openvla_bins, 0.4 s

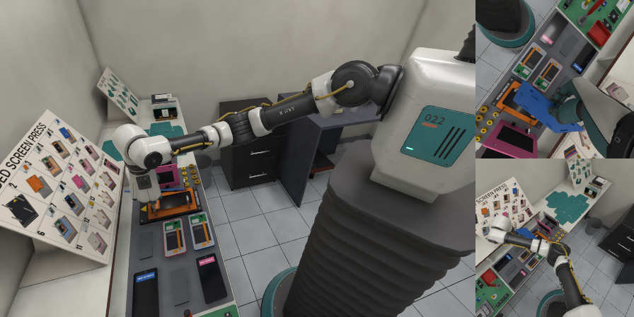R -261 102 712, -22 23 95, 21 96 -18, 0, tips 17 40 124, 23 54 125, 6 52 124, -10 43 56, -22 42 51. Base. Camera 702, 3 -80 -60

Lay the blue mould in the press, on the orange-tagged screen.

125 130 160 189 118 145 0 127 128 128 128 128 128 128 128 128 128 128 128 128 128 128 128 128 128
